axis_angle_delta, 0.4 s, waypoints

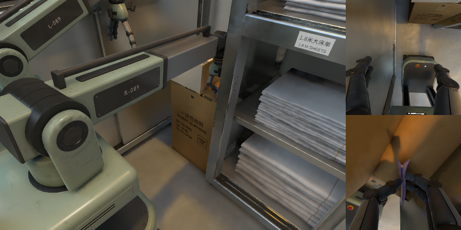R 757 -76 566, 9 -2 -100, 63 -77 8, 5, tips 0 -11 144, 12 10 146, -12 10 146. L 482 238 787, 0 0 -100, 0 -100 0, 126, tips 0 75 145, 12 -74 147, -12 -74 147. Camera -1 -551 1133, 54 55 -64, 71 -70 0

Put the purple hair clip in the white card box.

right position: 0.0 0.0 4.6; gripper: 0.0; thumb: 0.0 2.5 -1.4; index: 0.0 -2.0 -1.0; middle: 0.0 -2.0 -1.0
left position: 0.0 0.0 0.0
